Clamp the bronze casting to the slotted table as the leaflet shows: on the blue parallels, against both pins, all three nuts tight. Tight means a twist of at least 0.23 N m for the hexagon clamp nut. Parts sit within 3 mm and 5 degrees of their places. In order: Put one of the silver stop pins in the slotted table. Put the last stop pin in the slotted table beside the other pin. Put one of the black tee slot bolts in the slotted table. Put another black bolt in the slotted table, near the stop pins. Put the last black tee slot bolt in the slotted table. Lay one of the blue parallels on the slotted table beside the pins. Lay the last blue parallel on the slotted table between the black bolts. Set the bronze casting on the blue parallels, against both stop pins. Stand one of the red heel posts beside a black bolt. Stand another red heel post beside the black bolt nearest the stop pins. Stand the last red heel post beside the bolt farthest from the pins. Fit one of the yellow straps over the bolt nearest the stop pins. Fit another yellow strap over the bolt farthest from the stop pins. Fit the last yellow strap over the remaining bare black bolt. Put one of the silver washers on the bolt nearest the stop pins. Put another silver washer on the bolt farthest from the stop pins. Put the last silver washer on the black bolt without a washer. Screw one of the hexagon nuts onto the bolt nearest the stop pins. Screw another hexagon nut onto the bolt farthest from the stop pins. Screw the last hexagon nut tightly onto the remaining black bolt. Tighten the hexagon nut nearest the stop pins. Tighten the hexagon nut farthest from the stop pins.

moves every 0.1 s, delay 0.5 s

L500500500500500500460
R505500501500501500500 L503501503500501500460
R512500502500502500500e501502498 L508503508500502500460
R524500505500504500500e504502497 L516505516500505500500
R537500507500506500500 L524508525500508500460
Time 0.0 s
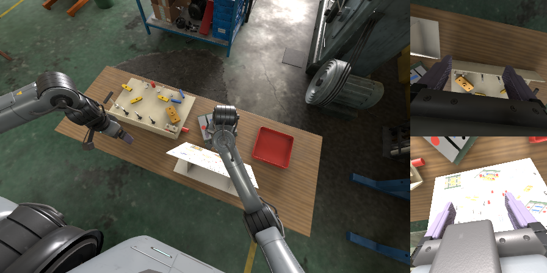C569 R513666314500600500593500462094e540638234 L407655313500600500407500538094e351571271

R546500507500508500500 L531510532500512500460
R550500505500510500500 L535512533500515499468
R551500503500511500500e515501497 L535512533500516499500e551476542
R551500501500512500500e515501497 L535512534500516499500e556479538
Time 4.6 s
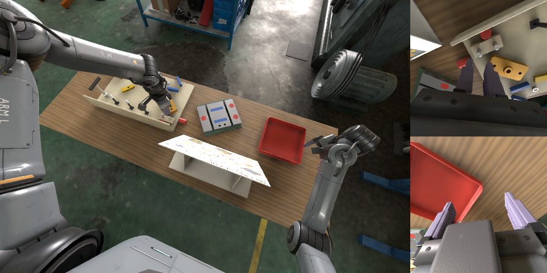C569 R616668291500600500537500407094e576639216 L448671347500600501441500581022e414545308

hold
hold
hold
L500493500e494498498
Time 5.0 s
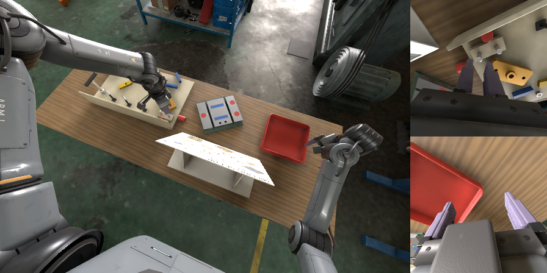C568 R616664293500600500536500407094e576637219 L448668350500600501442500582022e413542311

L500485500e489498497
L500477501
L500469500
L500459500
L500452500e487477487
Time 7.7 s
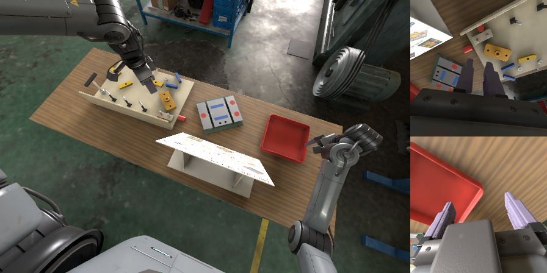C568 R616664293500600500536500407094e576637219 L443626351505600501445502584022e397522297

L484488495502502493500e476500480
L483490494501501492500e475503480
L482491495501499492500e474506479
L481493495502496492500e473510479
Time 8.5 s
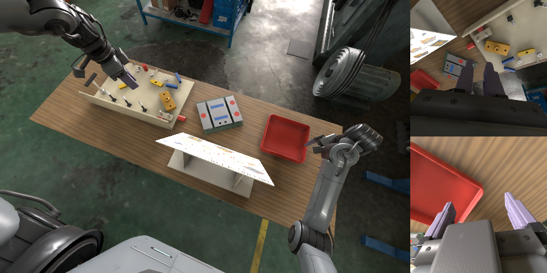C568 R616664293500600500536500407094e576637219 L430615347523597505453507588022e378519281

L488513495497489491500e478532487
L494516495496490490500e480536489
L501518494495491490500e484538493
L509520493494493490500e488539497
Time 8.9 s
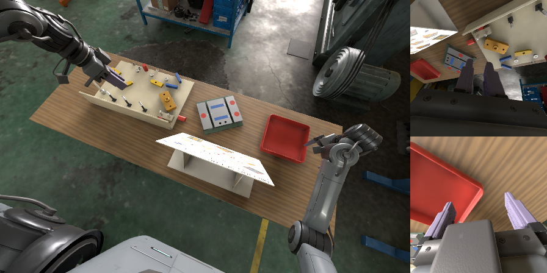C568 R616664293500600500536500407094e576637219 L423613345533594508448511584022e366526272

L518520493494495490500e493540502
L526520494494497490500e496542506
L532518494493499491500e501541512
L537516493493501492500e506538515
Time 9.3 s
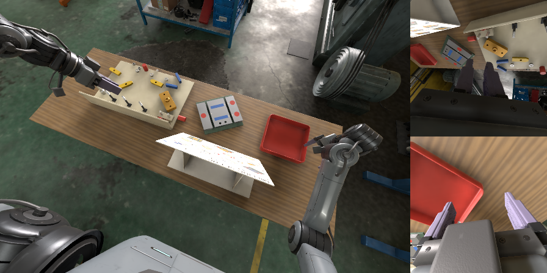C568 R616664293500600500536500407094e576637219 L416618343546588511437524574022e356540265

L539515493494503494500e510534516
L539512493495505495500e513528521
L538510494496506497500e515520521
L534511494496506500500e517515522
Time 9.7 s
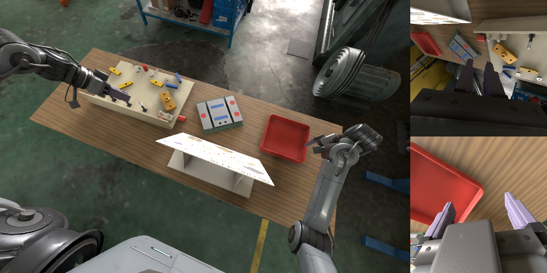C568 R616664293500600500536500407094e576637219 L423627340559581508436540565022e352558266

L530509495497506502500e518511523
L526509496498506503500e518506523
L521509497499507505500e518502521
L518507498500507506500e518498520
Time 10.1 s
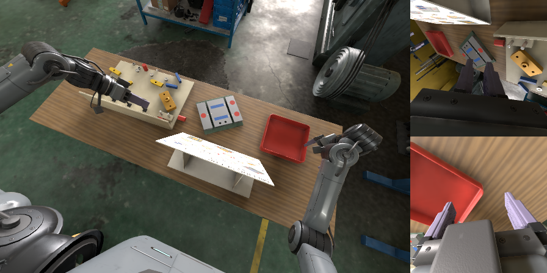C568 R616664293500600500536500407094e576637219 L440633337567574498444553564022e356573274

L515506499501507507500e518495519
L512505500502507508500e518491519
L509504502502506509500e519489520
L506502503502506509500e518486517
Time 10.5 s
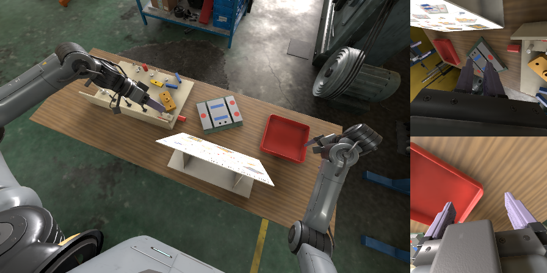C568 R616664293500600500536500407094e576637219 L454638334565575488449555566022e364578284

L503501505503506509500e517486514
L501500507504505510500e517484513
L498499507504504510500e515481513
L495496509504504510500e515481511
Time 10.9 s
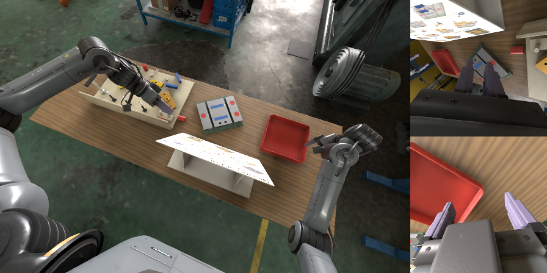C568 R616664293500600500536500407094e576637219 L460641334556581483451550571022e372576293

L493495510505504510500e515481508
L492495510505503510500e512480507
L490493511505502510500e513480506
L489492512505502509500e513482505
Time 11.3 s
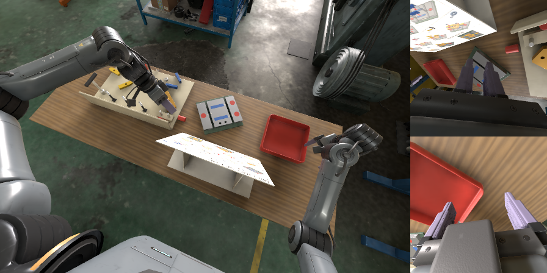C568 R616664293500600500536500407094e576637219 L463641336541589482451538578022e380569300

L489491512504502509500e511481504
L489491511504501508500e510484503
L489491510504501507500e507485501
L489492509504500507500e506484500
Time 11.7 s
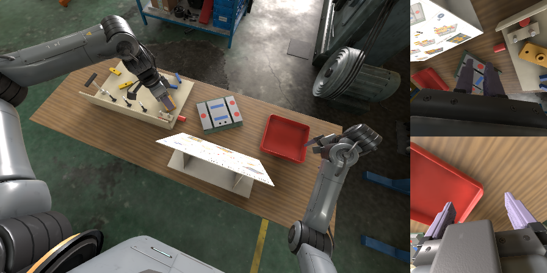C568 R619665293500600500535500406094e578637219 L463640341526596486451525584022e389561306

L490492508504500506500e506486500
L492493507503500505500e505489500
L493494506502500504500
L495494505502500503500
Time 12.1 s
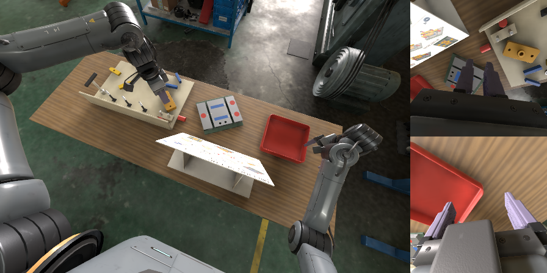C568 R616664293500600500536500407094e576637219 L455636346513599493450513586022e390553306

L496496503501500502500
L497498502501500501500
hold
hold
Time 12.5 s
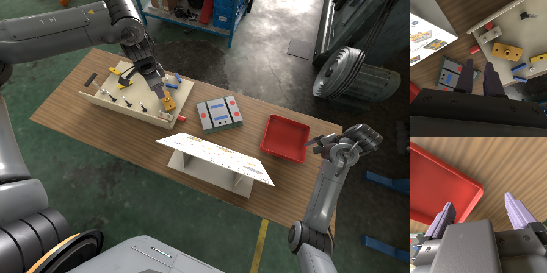C568 R616664293500600500536500407094e576637219 L450632349504600498450504586022e392547306

hold
L501508500e504496501
L500517500
L500530500
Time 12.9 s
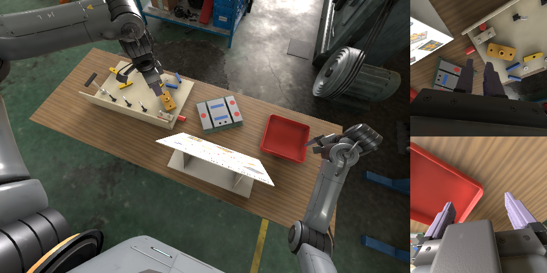C568 R616664293500600500536500407094e576637219 L448630351501600500450500586022e393545305

L500543499500500501500
L500549499
L500550500e509520507
L500549500
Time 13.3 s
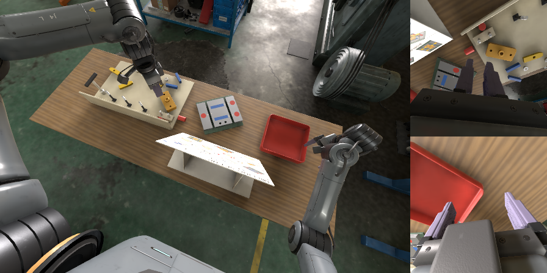C568 R616664293500600500536500407094e576637219 L448632351500600500450500586022e394545306

L500545500
L500533500
L500521500
L500510501
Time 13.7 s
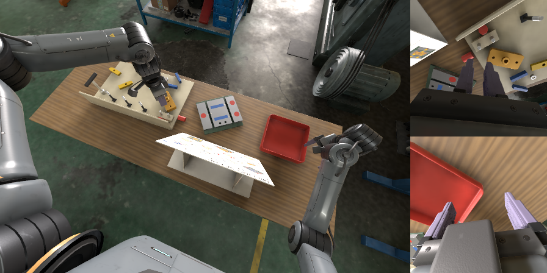C568 R616664293500600500536500407094e576637219 L448652351499600500450500586022e396552308

hold
hold
hold
L499507500
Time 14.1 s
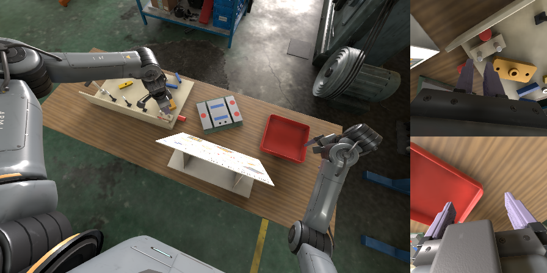C568 R616664293500600500536500407094e576637219 L449669351499600500450500586022e400561311

L499515501
L499521500
L500522500
L500518500
L500511501
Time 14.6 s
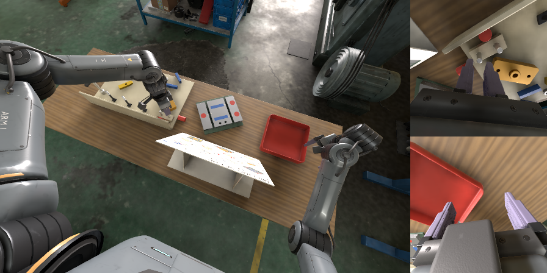C568 R616664293500600500536500407094e576637219 L448671351499600500450500586022e400562311

L500505501
Le502498501
hold
hold
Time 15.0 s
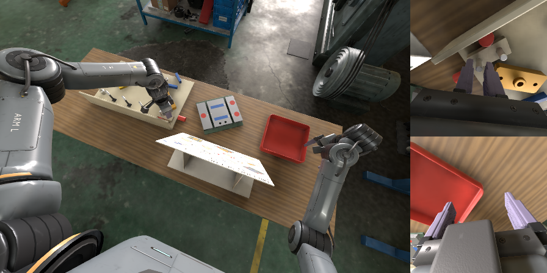C568 R616664293500600500536500407094e576637219 L448680351499600500450500586022e402567312

L500499500500500500478
hold
L500500500
hold
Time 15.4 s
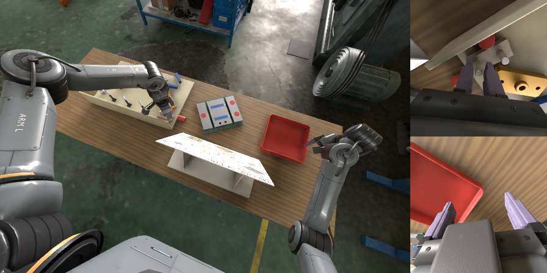C568 R616664293500600500536500407094e576637219 L448682351499600500450500586022e403568312

hold
hold
L500499500
L500495500
L500489500
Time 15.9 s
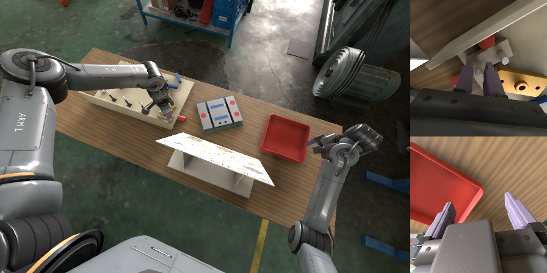C568 R616664293500600500536500407094e576637219 L448682351499600500450500586022e403568312

L500482500
L500479500
L500481501
L500486500
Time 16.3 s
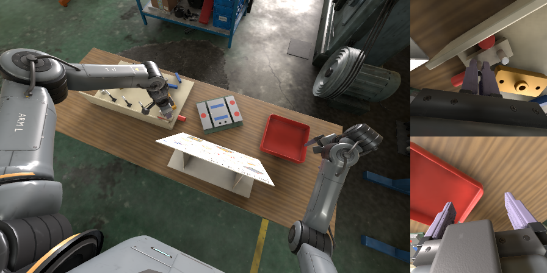C568 R616664293500600500536500407094e576637219 L448681351499600500450500586010e403568312

L500492500
hold
hold
hold
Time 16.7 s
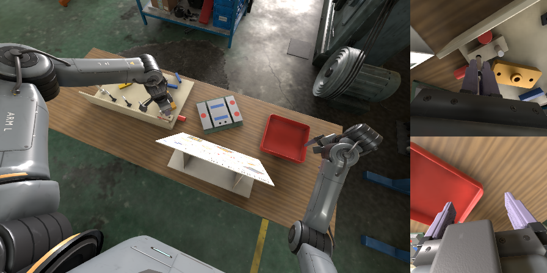C568 R616664293500600500536500407094e576637219 L448674351500600500450499586010e401564311

B499502494
B498506484
L500500499 B497510473
B496513462
B494516452
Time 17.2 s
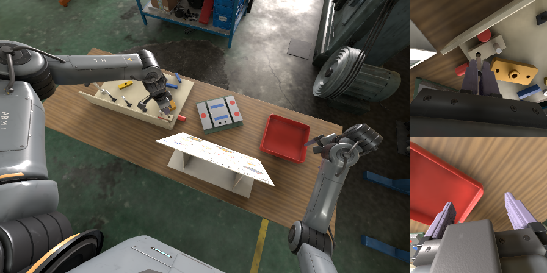C568 R616664293500600500536500407094e576637219 L448671351499600500450500586010e400563311

B493520444
B493522437
B493524431
B492526426
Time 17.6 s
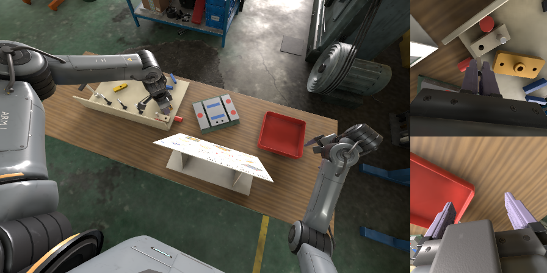C568 R616664291500600500535500406094e576637219 L450671352499600500451500587010e400563311

B492527424
B492527423
B492527424
B492526427
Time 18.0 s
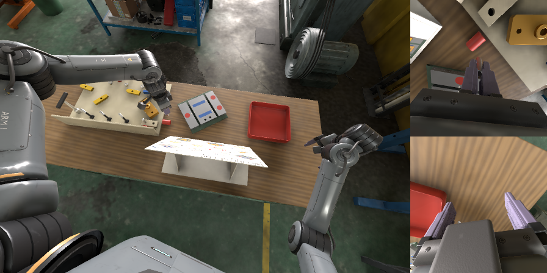C569 R616668287500600500532500405094e574641217 L451675352499600500453500588010e400566311

B493524431
B493522437
B494519444
B495516453
